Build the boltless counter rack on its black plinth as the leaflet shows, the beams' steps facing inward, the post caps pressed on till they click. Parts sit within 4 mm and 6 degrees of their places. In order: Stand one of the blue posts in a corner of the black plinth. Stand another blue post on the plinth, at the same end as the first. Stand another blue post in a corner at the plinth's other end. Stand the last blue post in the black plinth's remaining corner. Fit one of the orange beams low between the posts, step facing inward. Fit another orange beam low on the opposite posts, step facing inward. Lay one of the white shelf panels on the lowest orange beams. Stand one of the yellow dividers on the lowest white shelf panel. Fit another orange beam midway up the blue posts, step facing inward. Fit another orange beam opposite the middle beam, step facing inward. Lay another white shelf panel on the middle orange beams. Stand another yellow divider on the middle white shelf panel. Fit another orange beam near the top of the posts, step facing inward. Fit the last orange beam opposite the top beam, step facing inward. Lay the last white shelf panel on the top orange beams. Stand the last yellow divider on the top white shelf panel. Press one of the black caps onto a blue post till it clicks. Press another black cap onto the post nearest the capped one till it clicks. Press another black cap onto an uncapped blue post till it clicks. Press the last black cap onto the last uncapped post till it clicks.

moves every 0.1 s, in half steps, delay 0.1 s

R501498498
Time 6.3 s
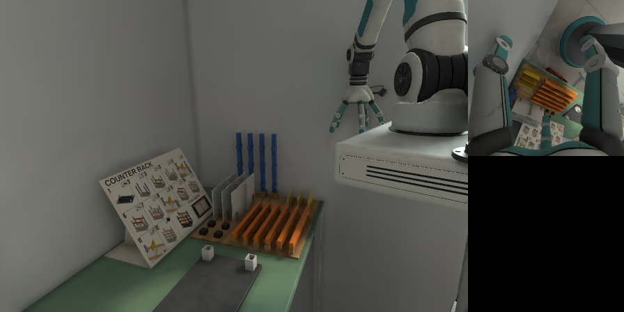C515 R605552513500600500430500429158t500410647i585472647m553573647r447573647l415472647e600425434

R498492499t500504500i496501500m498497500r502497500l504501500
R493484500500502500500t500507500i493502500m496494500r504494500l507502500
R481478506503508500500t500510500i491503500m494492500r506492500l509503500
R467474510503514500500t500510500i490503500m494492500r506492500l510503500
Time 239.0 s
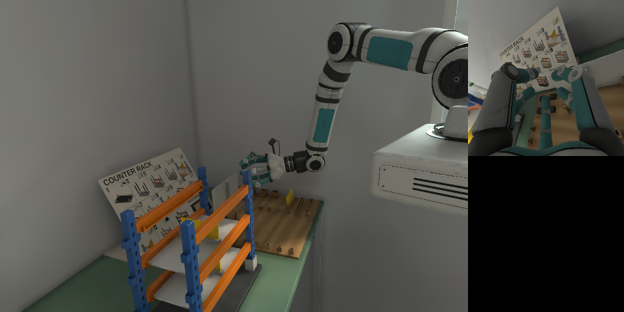C515 R503590511403516516516599501044t500468647i527491647m517523647r483523647l473491647e579483463

R469562571498534519500t500503500i500501500m500500499r500499500l501500500
R464560558502526514500t500503500i498501499m498498499r502498499l503501499
R463550539503516510500t500508497i491503496m494492496r506492496l509503496
R464536521504508505500t500500501i503499501m502503501r498503501l496499501
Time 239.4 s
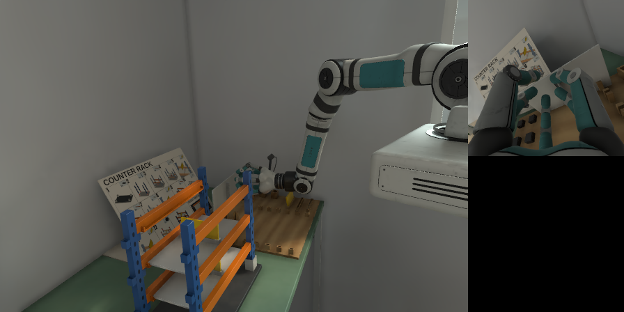C515 R497604528408503539502600498032t500472645i521493644m513518644r487518645l479493645e572510464

R476518505502502501500t500500501m504505502
hold
R496496495i504498502
Ri502499501m501501501
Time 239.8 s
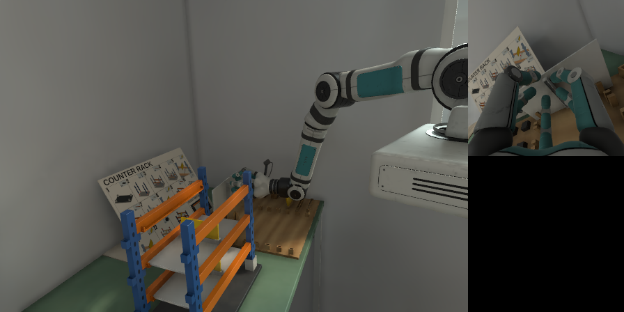C515 R494607529408502540501600499039t500472646i525492646m516522646r484522646l474492646e571514463

hold
hold
R498498496
R498498496
hold
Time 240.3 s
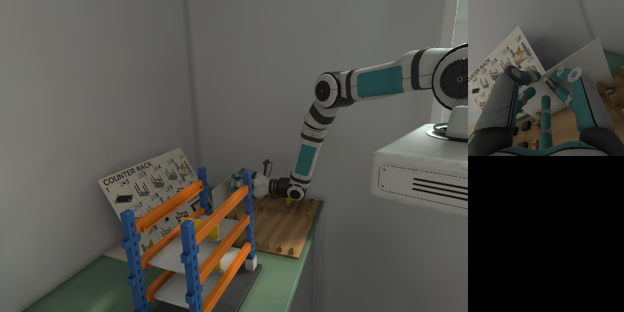C515 R493607529408502540502600499040t500472646i526491647m517523647r484522646l473491646e571514463

hold
R489502504
R478508509
R474512511
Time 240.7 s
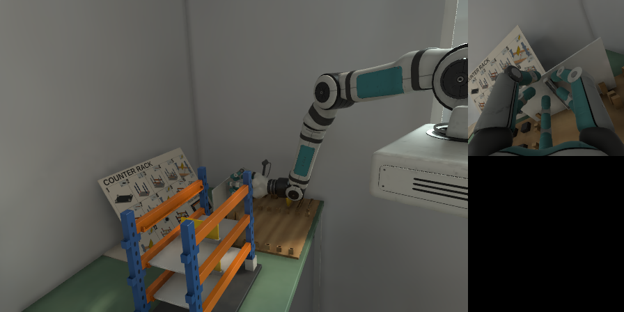C515 R490608530408502539502600499040t500472646i526491647m517523647r484522646l473491646e569517462

R477510510
R486506505
R497500500
hold
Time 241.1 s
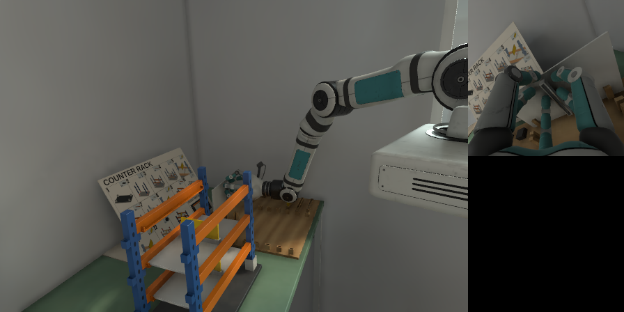C515 R487610532408502540502600499040t500472646i526491647m517523647r484522646l473491646e568520461

hold
hold
hold
R503498500
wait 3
Rt500503500i497501500m498497500r502498500l503501500
Rt500505500i495502500m497496500r503497500l504501500
Rm497496500r503496500
